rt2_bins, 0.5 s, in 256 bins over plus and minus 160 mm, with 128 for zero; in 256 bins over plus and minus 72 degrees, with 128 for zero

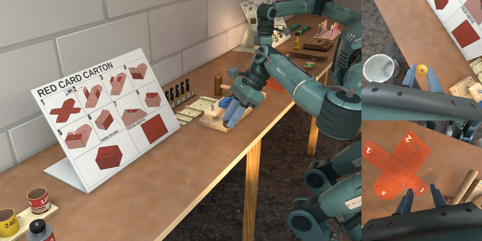R 451 -150 118, 0 -1 -100, -40 92 -1, 44. L 377 410 125, 38 36 -85, 68 -74 -1, 29. Base. Camera 38 1268 613, 45 -76 -47, -87 -49 -4

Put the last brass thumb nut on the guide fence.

0 148 214 126 128 128 159 154 180 55 127 128 127 142 198 128 128 128
